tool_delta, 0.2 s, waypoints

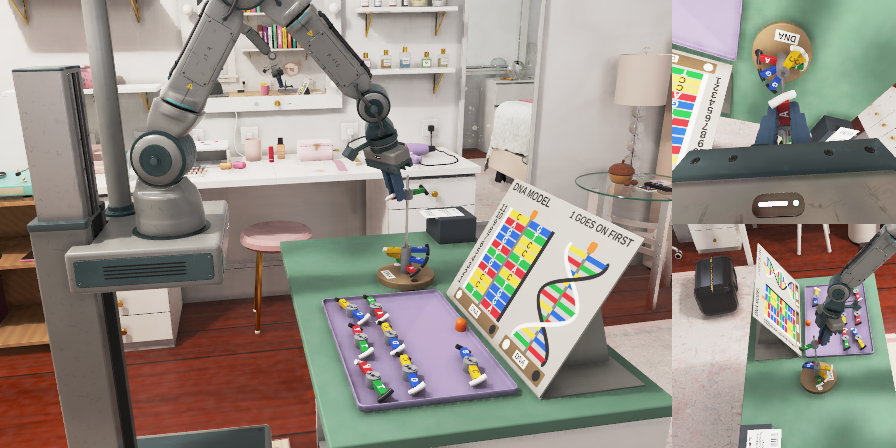R 135 349 1325, 26 95 18, -56 0 83, 13. Base. Camera 1319, -1 30 95, 100 2 0

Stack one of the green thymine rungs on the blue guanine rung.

R515500544500500500487 B500500500
